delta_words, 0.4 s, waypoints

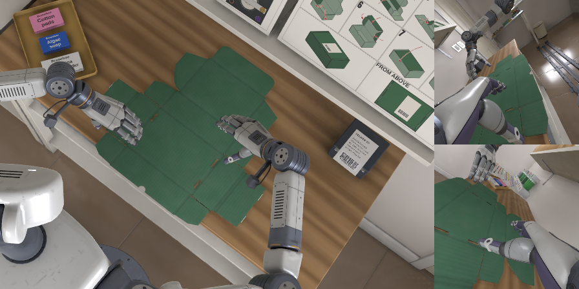R 166 1459 524, -14 98 15, -65 -21 73, 77, tips 71 36 114, 24 128 113, 4 130 120, -14 120 117, -30 106 101. L -166 1459 550, 19 98 -9, -89 21 41, 96, tips 15 12 123, 21 -106 124, 4 -106 125, -13 -107 122, -28 -104 102. Base. Camera 2385, 7 94 34, 100 -7 0

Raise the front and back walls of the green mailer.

R right 0 close 48t487567458i503515485m501524482r496525481l491515486 L right 0t500499501 B500500500
